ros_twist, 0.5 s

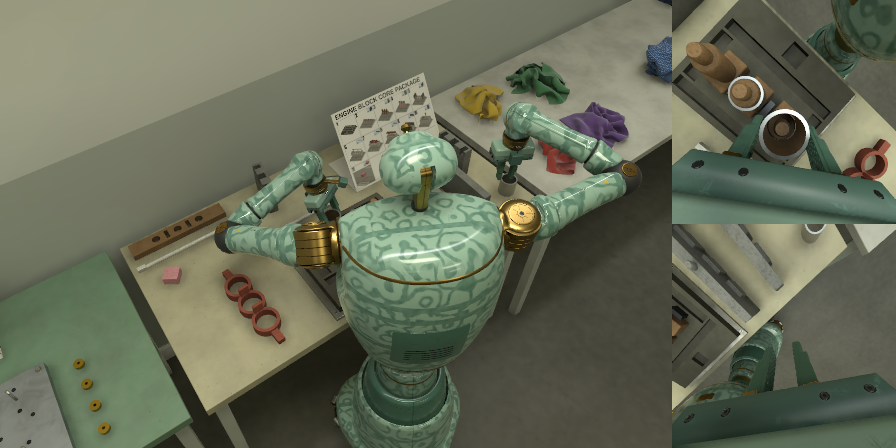R 350 -328 1109, 0 1 -100, 0 -100 -1, 24. L 341 189 999, -17 -29 -94, -86 52 0, 57. Base. Camera -735 226 2221, 65 -3 -76, -9 -99 -4

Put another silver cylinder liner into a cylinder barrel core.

right_twist: {linear: {x: 0.000, y: 0.000, z: 0.000}, angular: {x: 0.00, y: 0.00, z: 0.00}}
right_gripper: {position: 0.024}
left_twist: {linear: {x: 0.000, y: 0.000, z: -0.021}, angular: {x: 0.00, y: 0.00, z: 0.00}}
left_gripper: {position: 0.046}
cmd_vel: {linear: {x: 0.000, y: 0.000}, angular: {z: 0.000}}
